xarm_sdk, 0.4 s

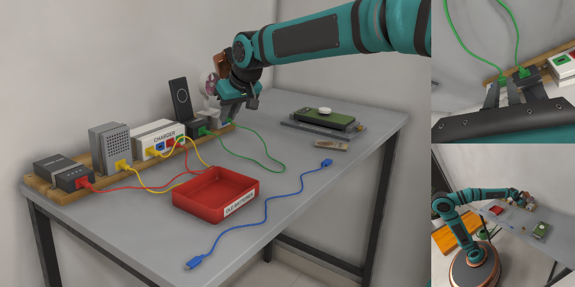R 645 -299 83, 45 -23 -86, 45 89 0, 16. Camera 131 576 431, 49 -78 -39, -85 -53 0
arm.set_servo_cartesian([644.6, -298.9, 82.7, -179.7, 30.5, 153.1])
arm.set_gripper_position(121)

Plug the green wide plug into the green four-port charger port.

arm.set_servo_cartesian([671.2, -182.9, 68.6, -180.1, 30.5, 171.2])
arm.set_gripper_position(0)
